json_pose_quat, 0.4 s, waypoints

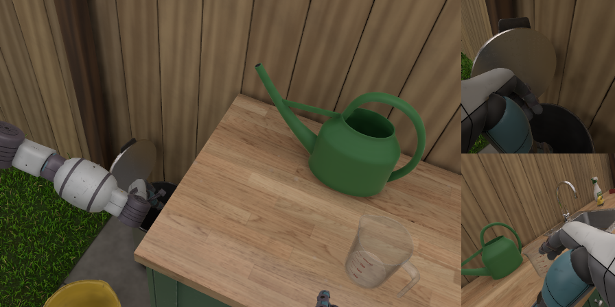R 790 -286 1140, 26 80 -54, 96 -20 17, 119, tips 21 -14 152, 30 130 154, 6 130 155. L 733 440 479, 50 13 -85, 26 -97 1, 54, tips 21 -20 153, 30 -95 155, 6 -94 155. Camera 535 -506 1910, 29 57 -77, 93 -36 9
{"right": {"position": [0.790, -0.286, 1.140], "rotation": [0.239, -0.655, -0.585, -0.413], "gripper": 0.119, "thumb": [0.021, -0.014, 0.152], "index": [0.030, 0.130, 0.154], "middle": [0.006, 0.130, 0.155]}, "left": {"position": [0.733, 0.440, 0.479], "rotation": [0.033, -0.955, -0.126, -0.269], "gripper": 0.054, "thumb": [0.021, -0.020, 0.153], "index": [0.030, -0.095, 0.155], "middle": [0.006, -0.094, 0.155]}}

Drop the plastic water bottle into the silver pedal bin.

{"left": {"position": [0.669, 0.425, 0.560], "rotation": [0.035, -0.957, -0.121, -0.262], "gripper": 0.086, "thumb": [0.021, -0.003, 0.153], "index": [0.030, -0.112, 0.155], "middle": [0.006, -0.111, 0.155]}}
